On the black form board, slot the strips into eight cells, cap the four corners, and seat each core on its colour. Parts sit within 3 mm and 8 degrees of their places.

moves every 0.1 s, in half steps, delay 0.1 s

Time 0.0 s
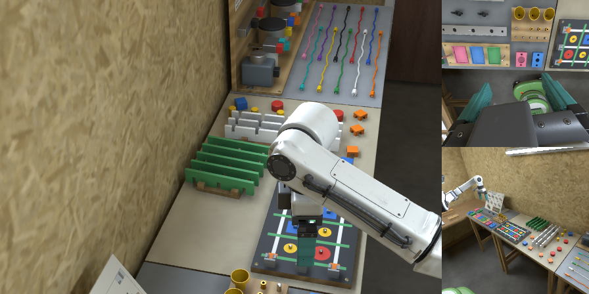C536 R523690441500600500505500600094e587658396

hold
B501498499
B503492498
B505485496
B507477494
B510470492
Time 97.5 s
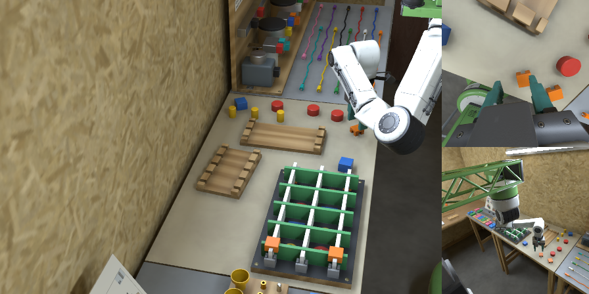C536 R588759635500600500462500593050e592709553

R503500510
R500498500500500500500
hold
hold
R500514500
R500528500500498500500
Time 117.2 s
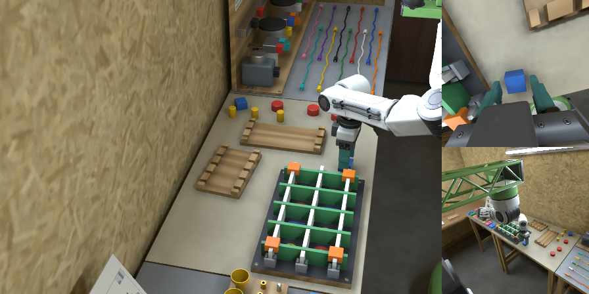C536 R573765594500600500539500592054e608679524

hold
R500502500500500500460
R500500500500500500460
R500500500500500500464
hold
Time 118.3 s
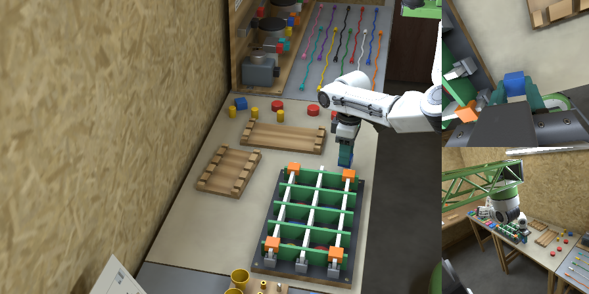C536 R572759591500600500539500592035e609674522

R472436427500494500500
R467454414500494500500
R464472404500494500500e542456486
R462492399500492500500e538470489
R460506397500492500500e531488493
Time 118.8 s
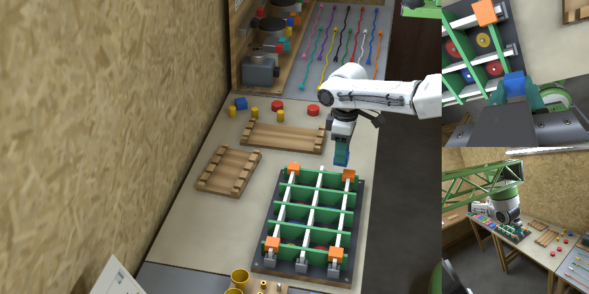C536 R564744571500600500534500594035e620659516

R461516403501492502500e522502498
R467520414501492502500e513508500
R476520432498494501500
R484516451498496501500
R490508474
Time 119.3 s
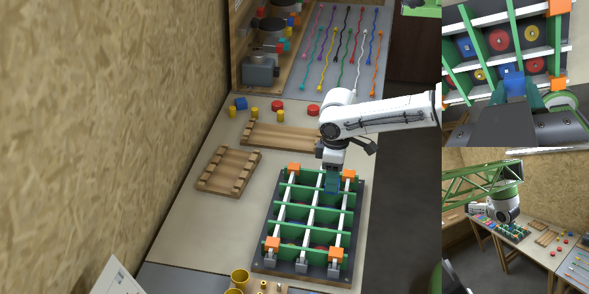C536 R555748547500600500527500596035e625659515

R495502491
hold
hold
R501506502
R500516500
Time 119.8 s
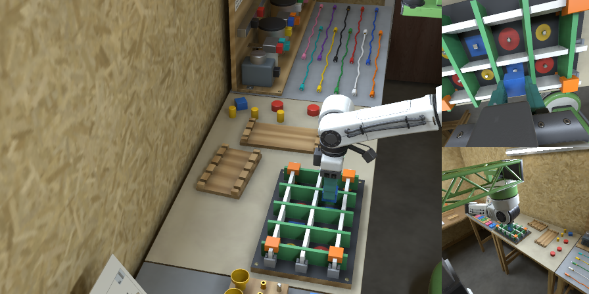C536 R553749543500600500526500596035e625660516

R500528500
R500536500
R501536502
R500532500
R500524500
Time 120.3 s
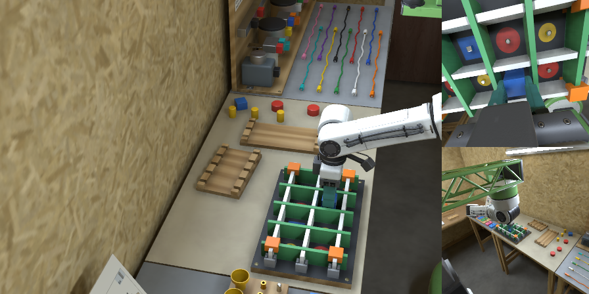C536 R553757544500600500526500596035e624665516

R500520500
R500516500
R500514500
hold
hold
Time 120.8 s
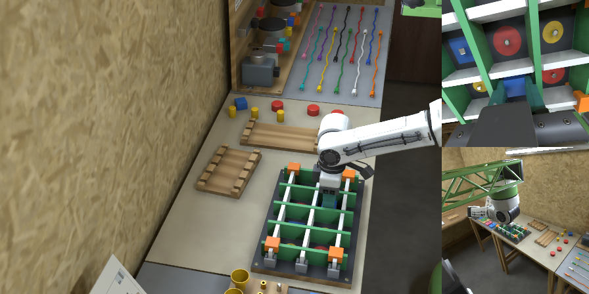C536 R553762543500600500527500596035e623668517

R501502502500500500510
R501500502500500500507
hold
hold
hold
hold
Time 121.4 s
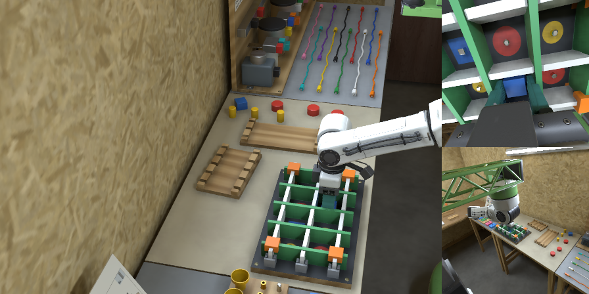C536 R553762544500600500527500596042e623668517

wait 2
R500482500e501484496
R500464500e502474493
R500454500e504468493
R499454504e503472495
R497458524e493478498
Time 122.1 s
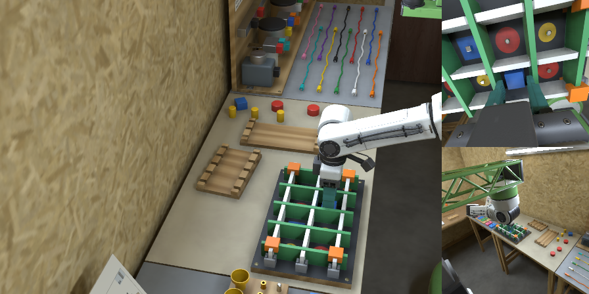C536 R553755544500600500526500596042e624664516

R491468548e475484501
R484478573
R483486590
R483492605
R481496612e422516525
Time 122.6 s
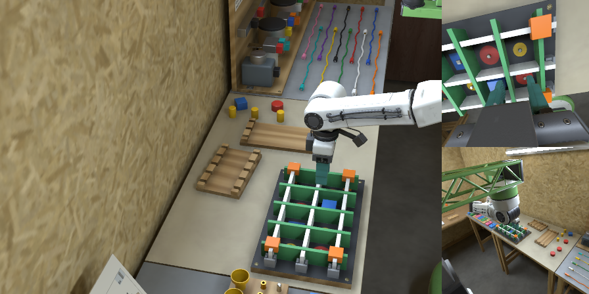C536 R550748561500600500526500596042e616661517

R479500612e415516531
R479504612e415522537
R479504614e412526547
R479506614e413528552
R481508612e415530560
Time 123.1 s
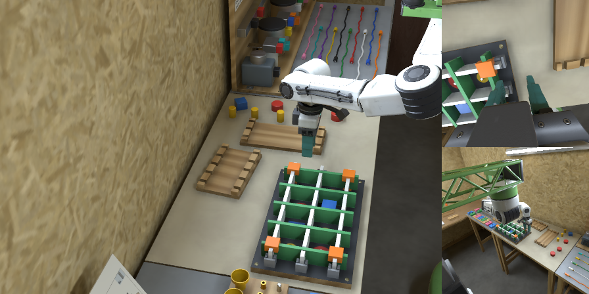C536 R544749591500600500527500596042e594666526

R478510611e419528565
R479512612e421530573
R481512612e425528580
R481512612e429526585
R479512612e435524590
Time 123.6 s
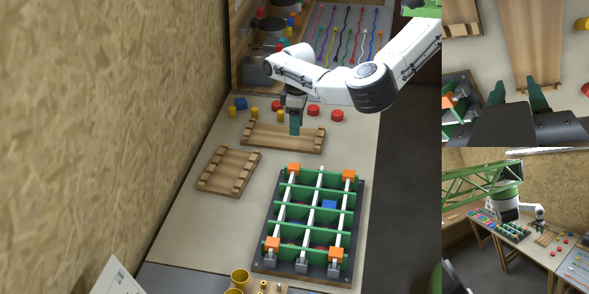C536 R539752621500600500526500596042e572674545

R479514612e442524594
R480514610e449520596
R482512603e457516594
R484512594e466514585
R486510575e476510569
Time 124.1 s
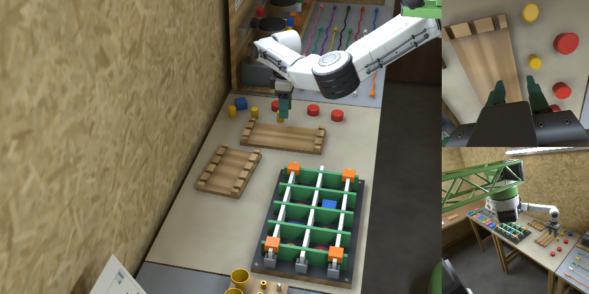C536 R533756650500600499527500596042e556680571

R491508555e485506550
R494502529
hold
hold
hold
hold
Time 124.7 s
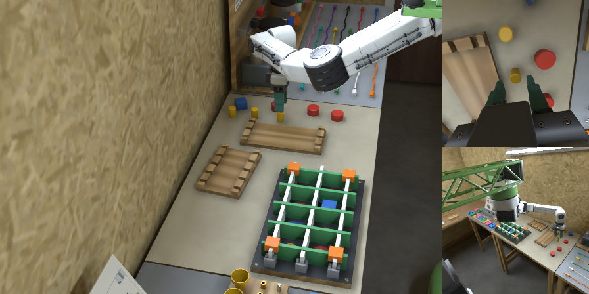C536 R531757660500600500526500596042e553681582

hold
hold
hold
R499500498
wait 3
R500514500
R500528500
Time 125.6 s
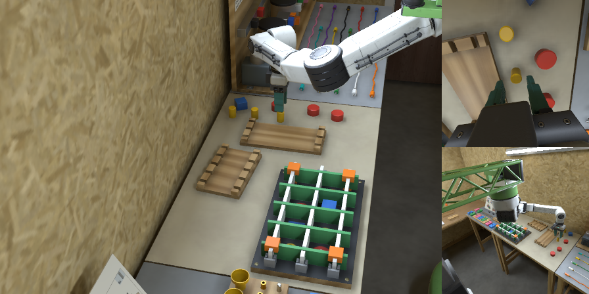C536 R531757660500600500527500596042e553681582

R502534501
R501532502500500500460
R500524500500500500460
R500512500500500500460
R500504500500500500462
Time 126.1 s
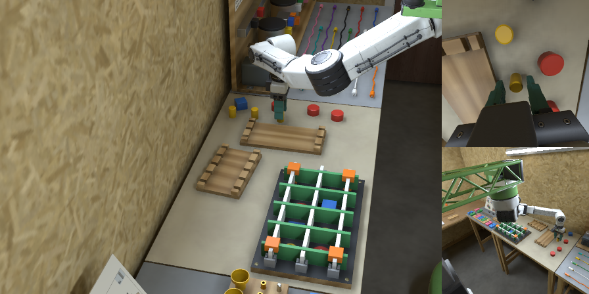C536 R531765660500600500526500596038e554685583

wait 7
R502502501
hold
hold
R503480495
R502458487
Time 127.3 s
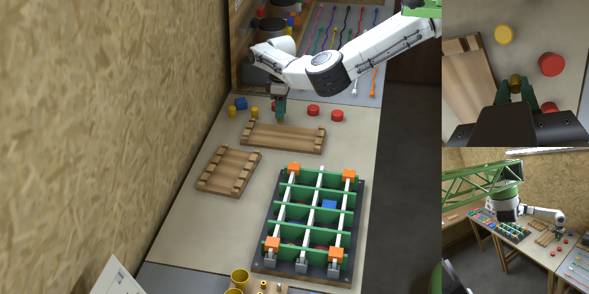C536 R531765660500600500526500596023e554686584

R504442463e500466456
R507440440e506460436
R511446416e521464415
R513456400e535470404
R514468392e546474401
